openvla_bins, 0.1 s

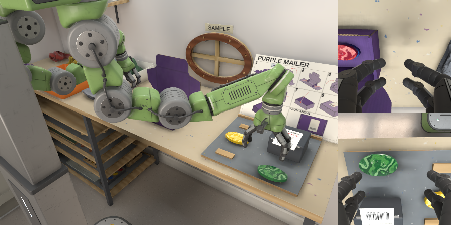R 325 119 870, 6 85 52, -79 -28 54, 108, tips 19 -62 147, 18 62 147, -18 61 147, -18 -62 147. L -188 -144 1289, 20 74 64, -78 -28 57, 30, tips 18 23 146, 18 -23 146, -18 -23 146, -18 22 146. Base. Camera 682, -7 -85 -51

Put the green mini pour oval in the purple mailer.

134 140 125 128 128 128 219 128 128 128 128 128 128 128 128 128 128 128 128 128 128 128 128 128 128 61 128 128 128 128 128 128 128 128 128 128 128 128 128 128 128
